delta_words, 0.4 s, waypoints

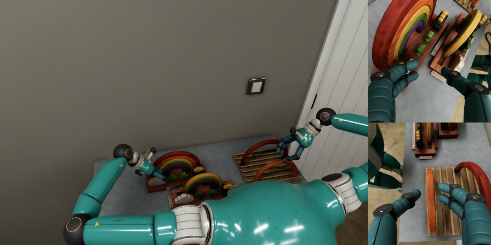R 424 844 820, -58 81 -11, -20 -1 98, 30, tips 0 -24 146, 12 23 147, -12 23 147. L -103 902 754, 55 81 21, 63 -23 -75, 40, tips 0 29 146, 12 -28 147, -12 -28 147. Base. Camera 1016, 0 63 78, 100 1 0

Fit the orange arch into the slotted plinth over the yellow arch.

R right 50 down 3 away 9 tipaway 0 close 1t500500500i500500500m500500500 L right 0 tipaway 0 open 1t500500500i500500500m500500500 B500500500
